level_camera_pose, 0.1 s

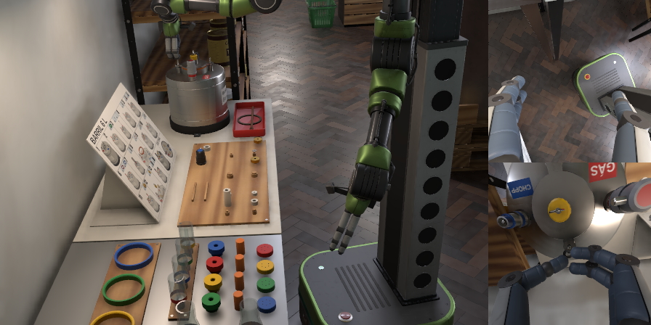R -281 611 1975, 0 100 5, -9 5 -99, 1, tips 0 -10 130, 12 10 131, -12 6 129. L 207 856 1219, -26 94 22, 36 -12 93, 126, tips 0 75 145, 12 -74 147, -12 -74 147. Base. Camera 868, -3 47 88, 100 6 0
R430653744500600505491505401001t500500500i500500500m500500500 L552714555474594522536488593126t500500500i500500500m500500500 B500500500

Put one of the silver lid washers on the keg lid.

R430653744500600505491505401000t500504497i500495497
